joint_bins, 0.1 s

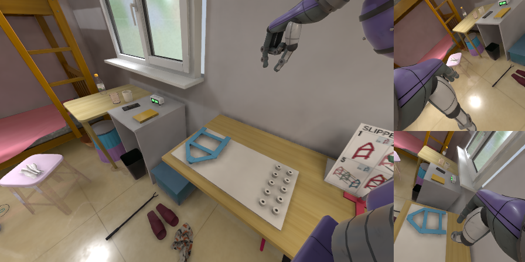R joints 118 92 -49 107 90 -98 19, 368 -449 500, 5 -1 -100, 100 -8 5, 11, tips 15 29 124, 15 65 125, 6 44 74, -10 40 66. L joints -2 60 71 125 83 -105 7, 294 457 366, 0 0 -100, -100 0 0, 96, tips 15 12 123, 21 -106 124, 4 -106 125, -13 -107 122. Torso joints 471. Base. Head -34 38. Camera 138 -47 592, 65 -44 -61, -56 -83 0

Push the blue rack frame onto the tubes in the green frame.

128 129 128 128 128 128 128 29 128 128 128 128 128 128 128 128 128 128 128 128 128 128 128 128 128 128 128 255 128 128 128 128 128 128 128 128 128 128 128 128 128 130 116 128 128 128
